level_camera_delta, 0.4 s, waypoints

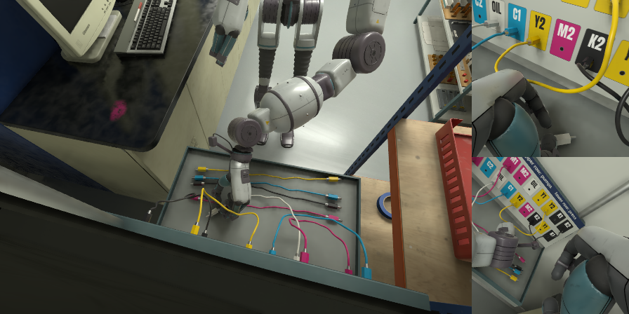R -62 408 513, -31 95 1, -24 -7 -97, 17, tips 24 32 133, 25 84 135, 8 55 93. L -104 715 198, -59 74 -31, -50 -3 86, 3, tips 25 -41 132, 27 -74 134, 9 -54 92. Base. Camera 1539, -7 88 46, 100 7 0

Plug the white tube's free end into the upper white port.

R500500500500500500499t500499500i500500500m500500500 L509497511493496503505t500502501i498494502m500500500 B500500500
